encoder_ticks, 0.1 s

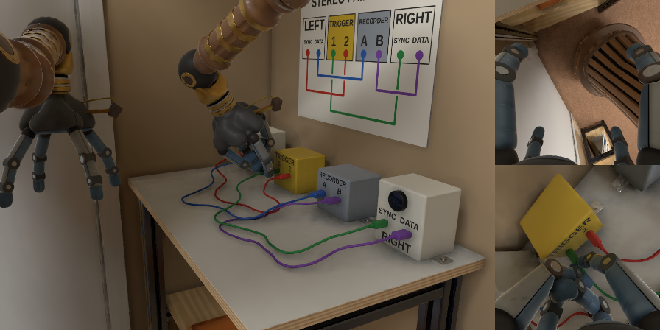R joints 0 73 -118 79 42 -74 -62, 719 96 847, 54 -18 -82, -79 25 -57, 0, tips 0 19 149, 11 3 178, 0 -25 109, -10 3 178. L joints 89 -45 -45 137 -29 -109 36, 313 248 861, -7 -15 -99, 11 -98 14, 195, tips 0 110 179, 110 0 179, 0 -110 179, -110 0 179. Torso joints 463. Base. Camera 1 -575 1127, 68 69 -26, 71 -70 0
2051,2882,707,2947,2526,1210,1345,0,0,19,149,11,3,178,0,-25,109,-10,3,178,3063,1532,1539,3608,1714,805,2462,195,0,110,179,110,0,179,0,-110,179,-110,0,179,463,0,0,2048

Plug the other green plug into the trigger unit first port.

2051,2883,707,2942,2522,1212,1344,0,0,23,144,-2,-5,170,0,-26,113,3,-5,170,3064,1532,1538,3607,1713,806,2463,195,0,110,179,110,0,179,0,-110,179,-110,0,179,463,0,0,2048
